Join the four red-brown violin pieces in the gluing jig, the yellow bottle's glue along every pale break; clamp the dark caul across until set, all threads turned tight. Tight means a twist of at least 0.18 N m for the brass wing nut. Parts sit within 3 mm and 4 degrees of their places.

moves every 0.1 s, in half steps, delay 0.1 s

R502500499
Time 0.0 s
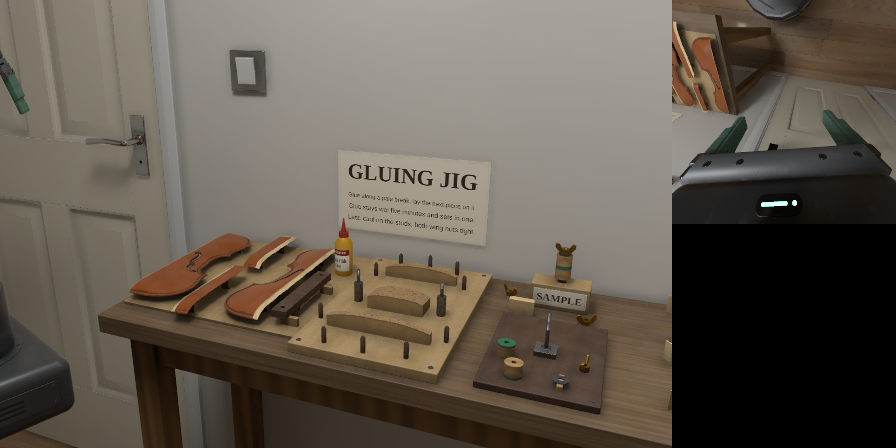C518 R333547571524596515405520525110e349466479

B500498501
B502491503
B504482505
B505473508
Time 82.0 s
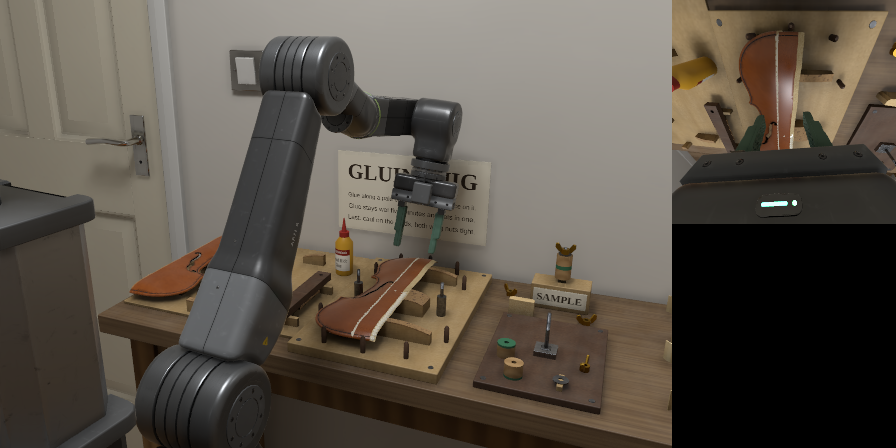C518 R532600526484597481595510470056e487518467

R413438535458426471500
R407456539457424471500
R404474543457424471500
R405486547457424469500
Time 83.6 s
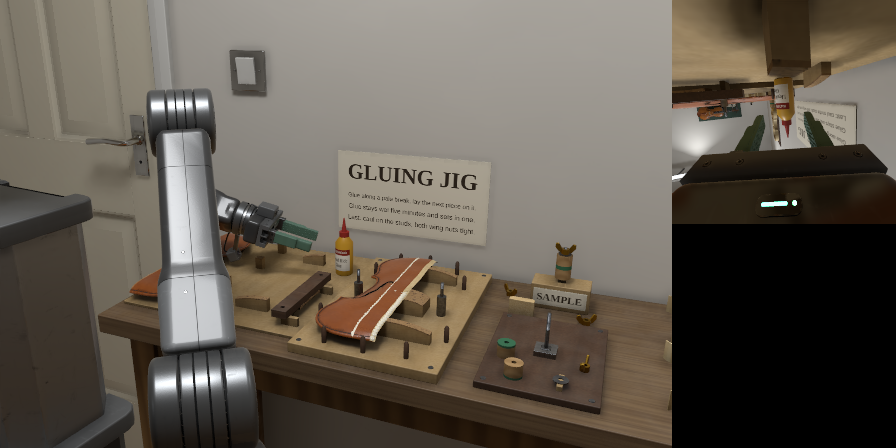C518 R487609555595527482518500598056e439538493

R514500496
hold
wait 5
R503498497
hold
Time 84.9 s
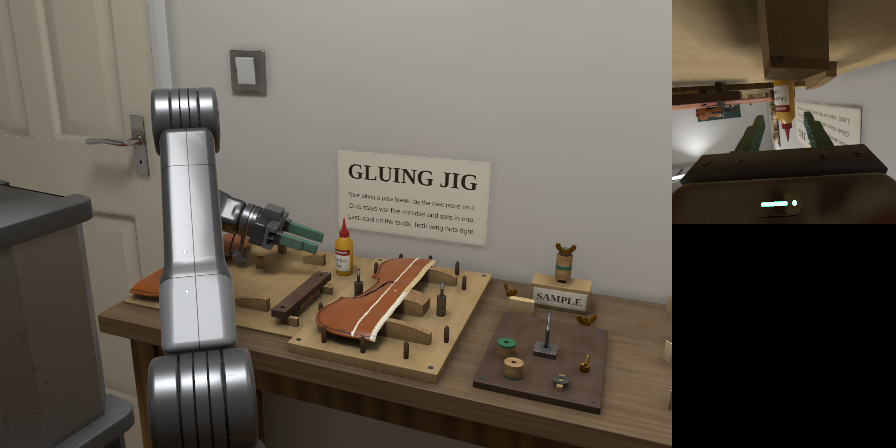C518 R491610554595527483518500598056e442537493

R548508491
R546508493
R542506491
R538506490
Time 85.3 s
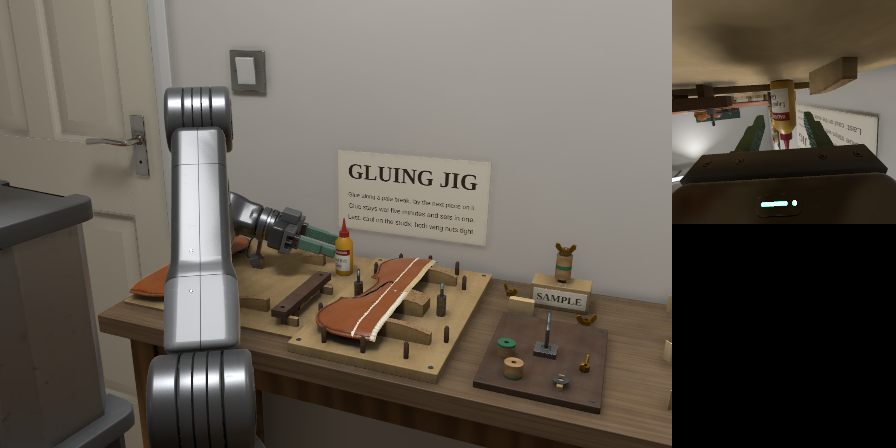C518 R500611553595527483518500598056e446537494

R532506491
R525504493
R514502496
hold
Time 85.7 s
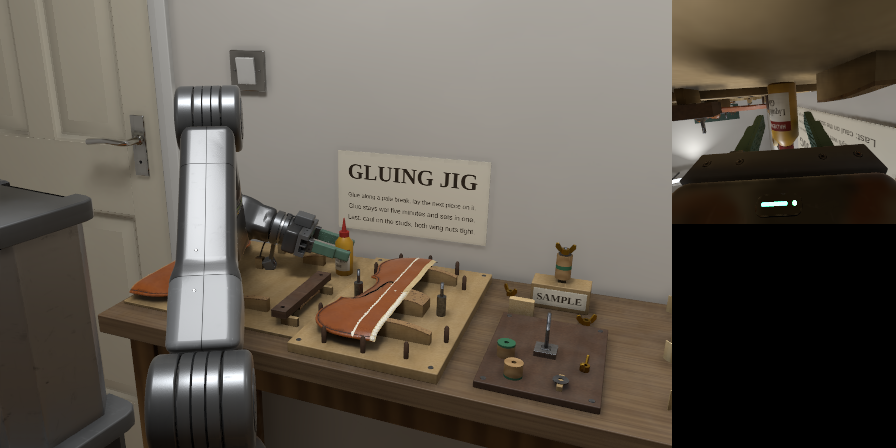C518 R506613552595527483518500598056e450537494

hold
R501498498502500501473
hold
hold
hold
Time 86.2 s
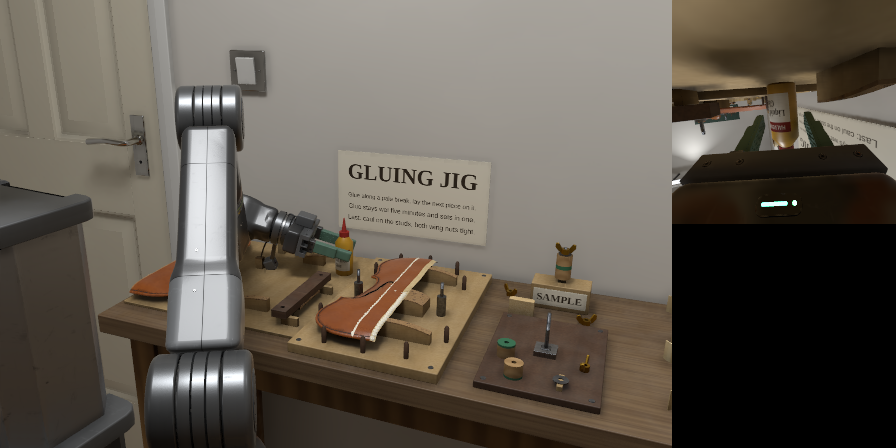C518 R506613552595528483518500598044e450537494

hold
hold
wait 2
R501480498
R501462498502502499500
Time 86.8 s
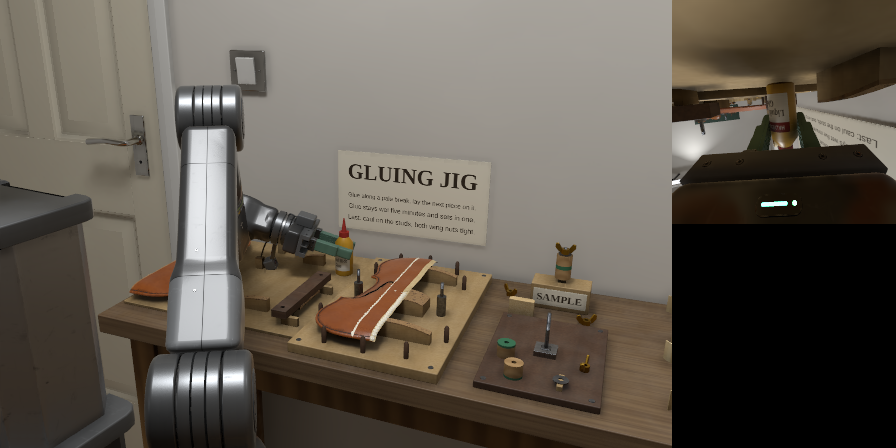C518 R506612552595528483518500598034e450536493

R502454494513506498500
R505458489528510496500
R513460477548516491500
R523460465568522489500
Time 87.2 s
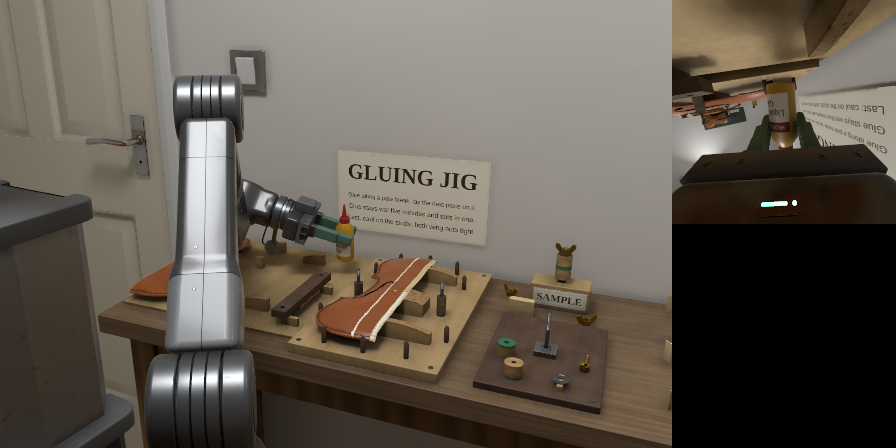C518 R507604551594528482523485596034e451532490

R531464453581528488500
R535468444586532485500
R538472440588534484500
R538476440588534484500
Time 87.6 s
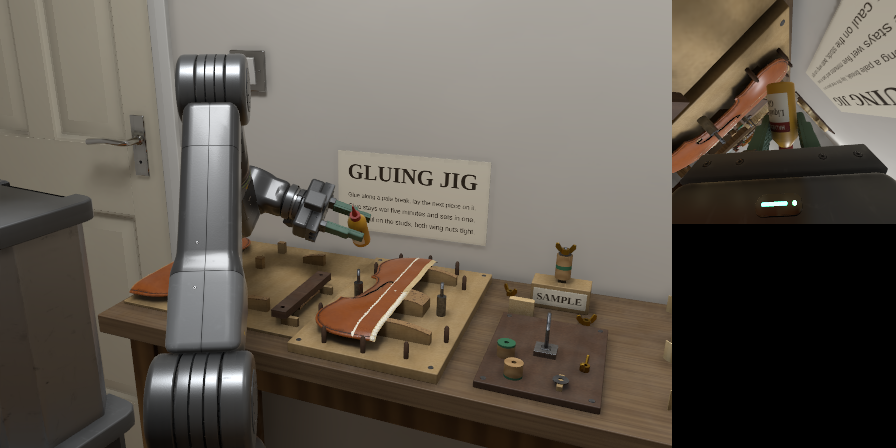C518 R515596539593530479537427557034e455523480

R539480438588534484500
R539482438589534482500
R539484437589536482500
R539488437587536482500
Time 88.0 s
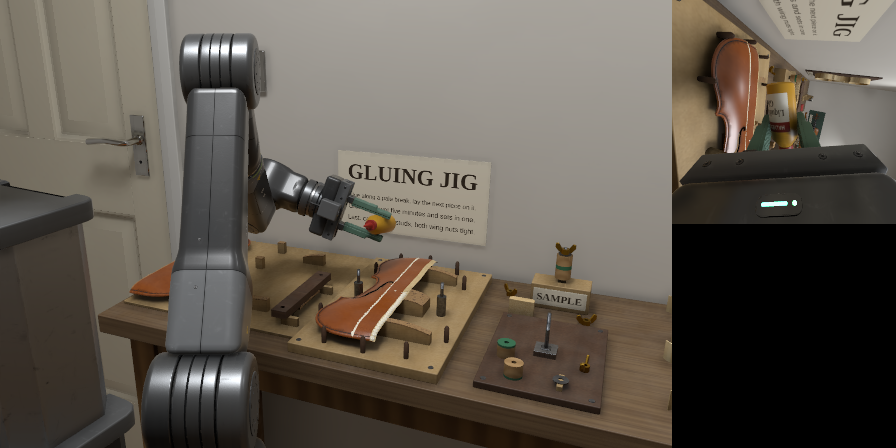C518 R522593528592532476533406500034e459517473

R539490437587536480500
R539492438587536480500
R539496438587538480500
R538500440585538479500
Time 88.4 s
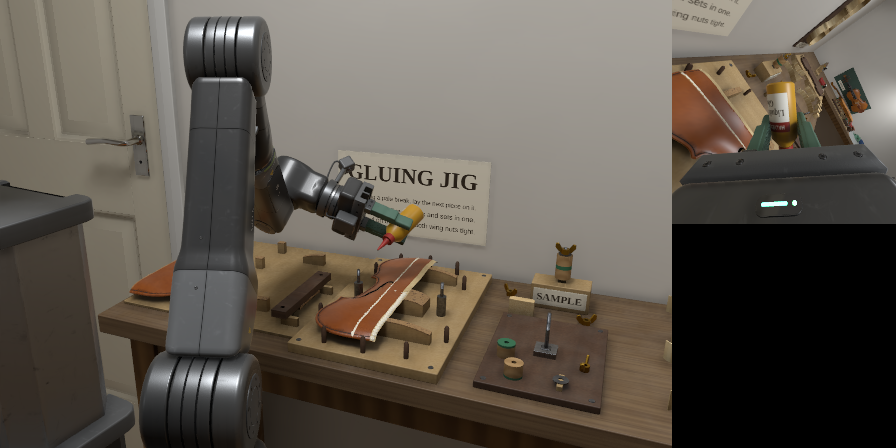C518 R530591515590535474511424436034e463512464

R535502444581538478500
R532506449579536479500
R527512458570532481500
R520516466561528483500
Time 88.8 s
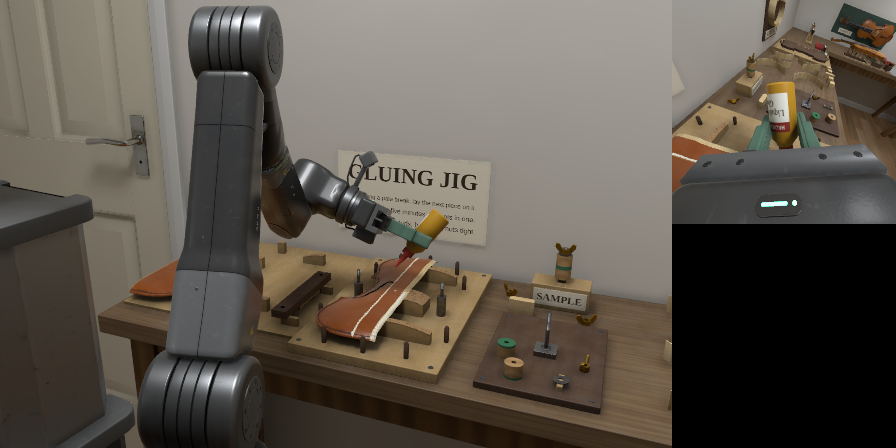C518 R538593503588538471477479405034e467509457

R513520477548524487500
R506524485536518490500
R502524492521510494500
R501520496
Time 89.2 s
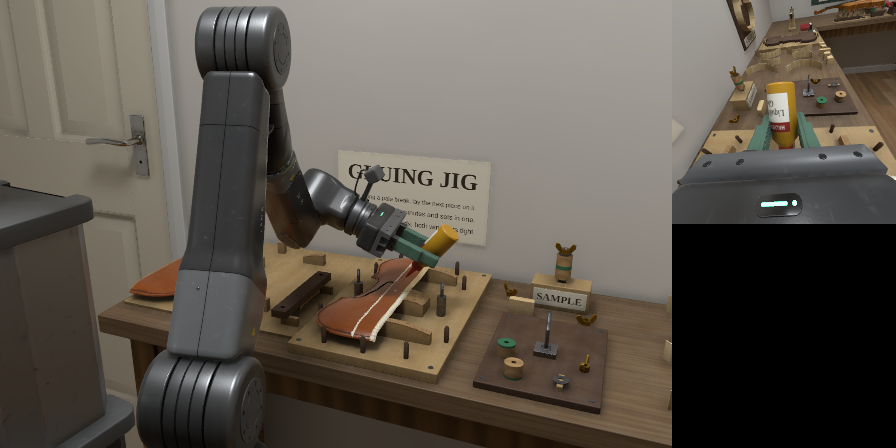C518 R540598499587539469464507407034e469510459

hold
R498502499
hold
hold
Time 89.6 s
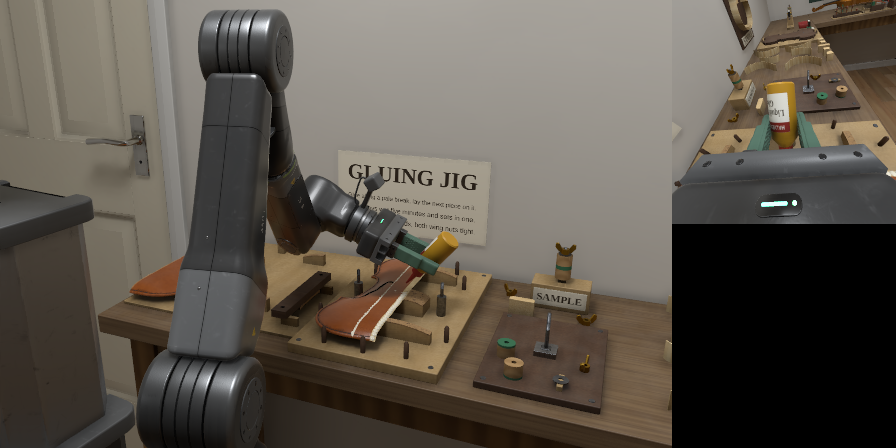C518 R540600499587539469464507407034e469510460

hold
R502508499
R502516499502500501500
R502516499
R502512501
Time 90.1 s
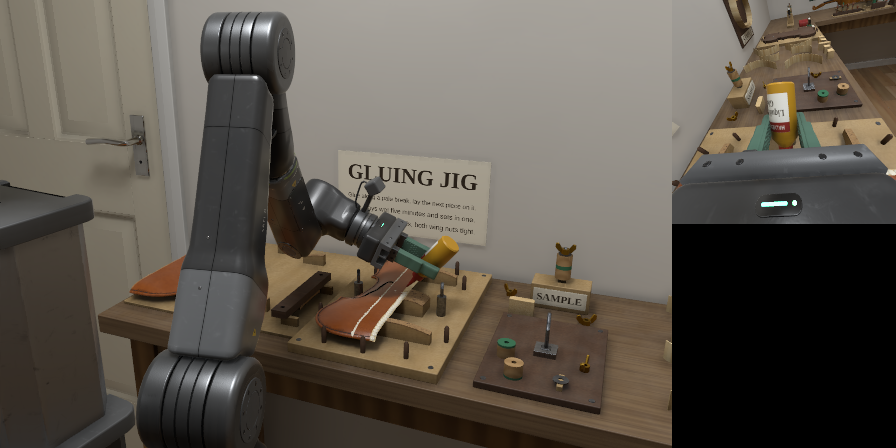C518 R541602499587539470464508407034e470511461

R507508510
R514502525
R518498532502500499500
R517498536
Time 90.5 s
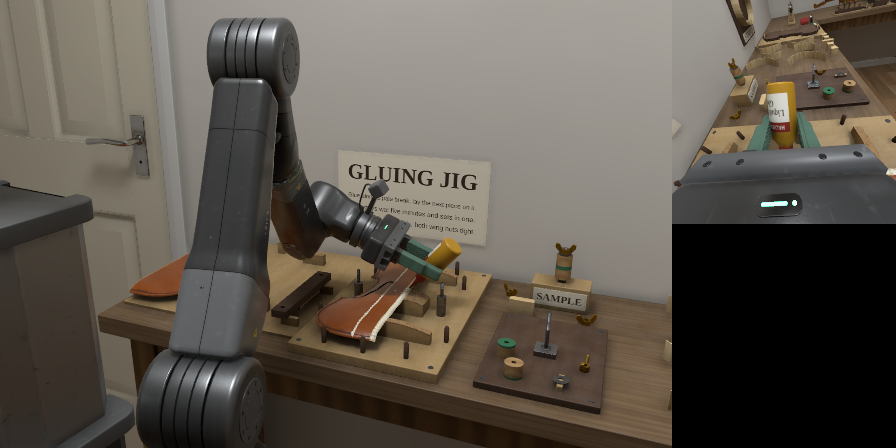C518 R543603503587539469464508407034e471513464

R517500536502500499500
R517500536502502499500
R518498537502502499500
R518496539502500499500
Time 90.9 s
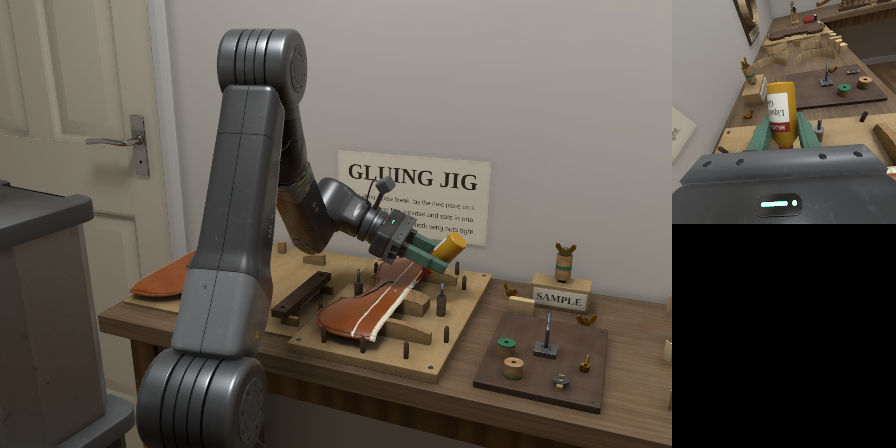C518 R547604512587539469463510408034e474517470

R518498537504500499500
R518498537
R518500537502500499500
R518498539502500499500
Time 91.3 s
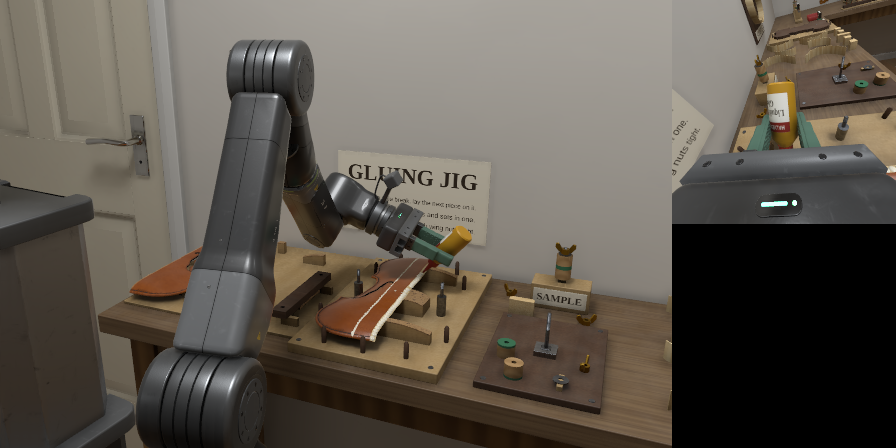C518 R551604521587539470462512408034e476521475

R517498536502500499500
R517498534502500499500
R514500529
R512500524502500499500
